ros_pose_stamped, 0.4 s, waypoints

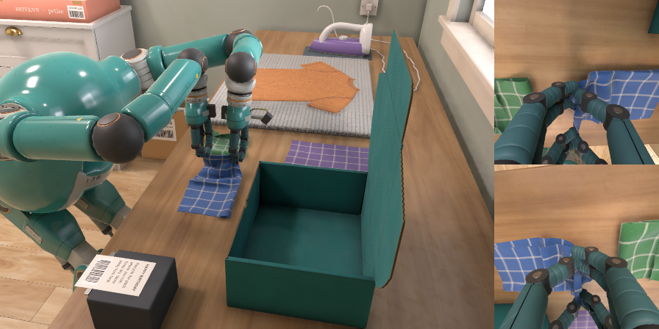R 436 52 817, 6 -2 -100, -21 98 -3, 0, tips 0 0 144, 12 0 145, -12 6 146. L 523 74 815, -4 -6 -100, 21 -98 5, 0, tips 0 4 145, 12 -6 147, -12 -7 146. Base. Camera 953 -783 1382, -36 77 -53, 91 42 0
right_pose: {position: {x: 0.4356, y: 0.0522, z: 0.8171}, orientation: {x: -0.104, y: 0.994, z: -0.014, w: 0.030}}
right_gripper: {position: 0.0000}
right_thumb: {thumb_x: 0.0000, thumb_y: 0.0004, thumb_z: 0.1439}
right_index: {index_x: 0.0115, index_y: 0.0003, index_z: 0.1447}
right_middle: {middle_x: -0.0115, middle_y: 0.0064, middle_z: 0.1460}
left_pose: {position: {x: 0.5234, y: 0.0735, z: 0.8147}, orientation: {x: 0.994, y: 0.103, z: -0.025, w: 0.026}}
left_gripper: {position: 0.0000}
left_thumb: {thumb_x: 0.0000, thumb_y: 0.0035, thumb_z: 0.1454}
left_index: {index_x: 0.0115, index_y: -0.0056, index_z: 0.1470}
left_middle: {middle_x: -0.0115, middle_y: -0.0069, middle_z: 0.1464}
base: {forward: 0.0000, left: 0.0000, turn_left: 0.000}

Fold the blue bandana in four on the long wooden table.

right_pose: {position: {x: 0.4389, y: 0.0435, z: 0.8437}, orientation: {x: -0.101, y: 0.994, z: -0.018, w: 0.024}}
right_thumb: {thumb_x: 0.0000, thumb_y: 0.0257, thumb_z: 0.1256}
right_index: {index_x: 0.0115, index_y: -0.0191, index_z: 0.1327}
right_middle: {middle_x: -0.0115, middle_y: -0.0155, middle_z: 0.1341}
left_pose: {position: {x: 0.5276, y: 0.0653, z: 0.8411}, orientation: {x: 0.994, y: 0.099, z: -0.024, w: 0.029}}
left_thumb: {thumb_x: 0.0000, thumb_y: -0.0258, thumb_z: 0.1252}
left_index: {index_x: 0.0115, index_y: 0.0184, index_z: 0.1332}
left_middle: {middle_x: -0.0115, middle_y: 0.0163, middle_z: 0.1341}
